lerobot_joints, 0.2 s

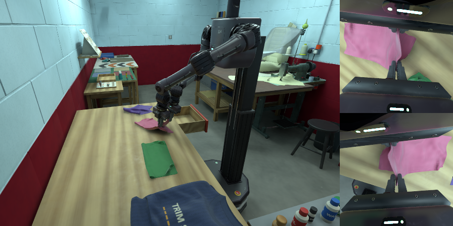R joints 13 8 -47 84 -25 -84 35, 429 -8 880, 19 -11 -98, 55 -81 20, 8. L joints 71 19 -112 70 -46 -4 -3, 504 50 878, 6 -20 -98, -57 80 -20, 4. Torso joints 910. Base. Camera 689 1115 1463, -21 -88 -42, -97 23 0
{"right_j1.pos": 13.3, "right_j2.pos": 7.7, "right_j3.pos": -46.6, "right_j4.pos": 84.5, "right_j5.pos": -24.5, "right_j6.pos": -84.4, "right_j7.pos": 35.2, "right_grip.pos": 7, "left_j1.pos": 71.0, "left_j2.pos": 18.7, "left_j3.pos": -111.7, "left_j4.pos": 70.5, "left_j5.pos": -46.4, "left_j6.pos": -3.8, "left_j7.pos": -3.4, "left_grip.pos": 4, "t1.pos": 910.4, "forward.pos": 0.0, "left.pos": 0.0, "turn_left.pos": 0.0}

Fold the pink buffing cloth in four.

{"right_j1.pos": 14.1, "right_j2.pos": 6.7, "right_j3.pos": -47.0, "right_j4.pos": 82.7, "right_j5.pos": -23.8, "right_j6.pos": -83.9, "right_j7.pos": 35.6, "right_grip.pos": 5, "left_j1.pos": 70.9, "left_j2.pos": 18.0, "left_j3.pos": -112.1, "left_j4.pos": 68.6, "left_j5.pos": -46.6, "left_j6.pos": -2.7, "left_j7.pos": -4.6, "left_grip.pos": 6, "t1.pos": 910.4, "forward.pos": 0.1, "left.pos": -0.1, "turn_left.pos": 0.0}
